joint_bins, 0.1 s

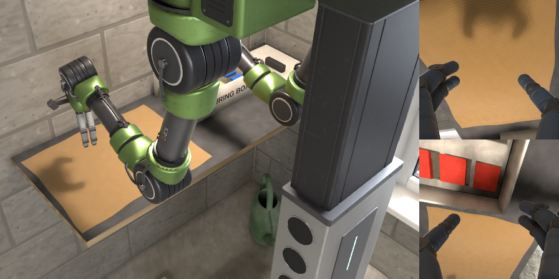R joints -1 11 105 10 -77 165, 579 -192 142, -1 -1 -100, -96 -29 2, 83, tips 0 -51 146, 12 49 147, -12 50 147. L joints 0 12 103 12 -77 163, 585 199 141, -1 0 -100, 95 -32 -1, 84, tips 0 51 146, 12 -50 146, -12 -50 146. Torso joints 694. Base. Camera -479 705 1025, 57 -53 -63, -67 -74 1

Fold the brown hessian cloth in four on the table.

128 128 128 128 128 128 169 128 128 128 128 128 128 128 128 128 128 128 128 128 128 128 170 128 128 128 128 128 128 128 128 128 128 128 146 128
